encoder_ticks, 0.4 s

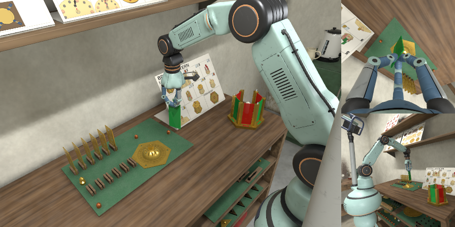R joints 3 29 85 0 60 -110, 552 -35 1061, 1 -1 -100, -28 96 -1, 0, tips 0 -9 146, 5 4 146, -6 4 145. Torso joints 312. Base. Camera -53 526 1587, 61 -55 -57, -69 -72 -5
2087,2383,3013,2046,2736,801,0,0,-9,146,5,4,146,-6,4,145,312,0,0,2048

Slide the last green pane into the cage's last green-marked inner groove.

2198,2345,3038,2050,2751,618,17,0,12,133,-15,-14,128,13,-12,129,312,0,0,2048
